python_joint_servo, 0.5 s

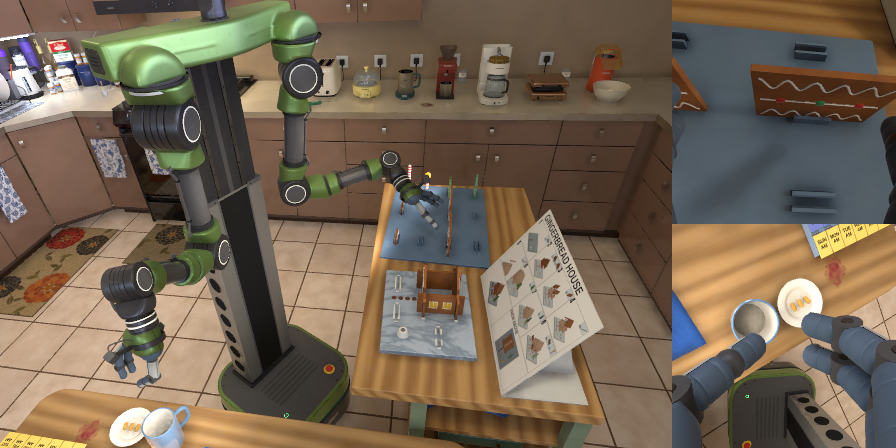R joints 60 -7 132 15 -103 109, 230 -547 158, -28 -35 -90, -93 -12 34, 23, tips 0 -21 145, 12 20 147, -12 20 147. L joints 52 -15 116 59 -82 45, 440 448 110, 71 32 -63, 42 -91 1, 126, tips 0 75 145, 12 -74 147, -12 -74 146. Torso joints 752. Base. Camera 973 -686 942, -54 61 -57, 78 63 -6
right.servo_j([1.056, -0.119, 2.298, 0.253, -1.797, 1.903])
right.gripper.move(0.023)
right.move_thumb(0.000, -0.021, 0.145)
right.move_index(0.012, 0.020, 0.147)
right.move_middle(-0.012, 0.020, 0.147)
left.servo_j([0.912, -0.270, 2.029, 1.033, -1.436, 0.780])
left.gripper.move(0.126)
left.move_thumb(0.000, 0.075, 0.145)
left.move_index(0.012, -0.074, 0.147)
left.move_middle(-0.012, -0.074, 0.146)
torso.move(0.752)
base.move(0.000, 0.000, 0.000)

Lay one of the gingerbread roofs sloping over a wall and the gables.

right.gripper.move(0.024)
right.move_index(0.012, 0.019, 0.147)
right.move_middle(-0.012, 0.019, 0.146)
left.servo_j([1.349, -0.124, 1.577, 1.347, -1.596, 0.067])
left.move_thumb(0.000, 0.075, 0.146)
left.move_index(0.012, -0.073, 0.146)
left.move_middle(-0.012, -0.074, 0.147)
